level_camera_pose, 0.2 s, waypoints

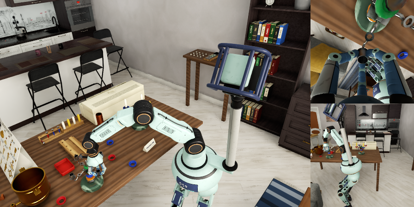R -404 1052 959, 0 100 1, 70 0 71, 21, tips 0 -18 146, 17 10 146, -15 8 146. Base. Camera 1230, -3 52 85, 100 6 0
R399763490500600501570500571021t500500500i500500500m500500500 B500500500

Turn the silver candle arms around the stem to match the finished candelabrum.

R398763489500600501573500568006t500513494i480489488m518490490
